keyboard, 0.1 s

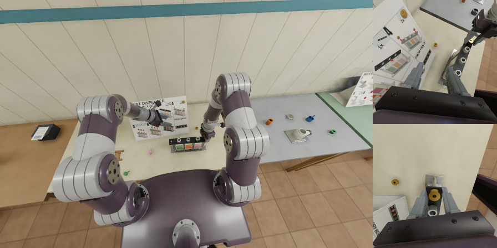R 129 736 392, 0 100 0, 36 -1 -93, 36. L -120 638 460, 61 74 28, 42 -1 -91, 56. Base. Camera 1713, 0 82 57, 100 0 0

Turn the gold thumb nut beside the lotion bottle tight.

R> q1 x35
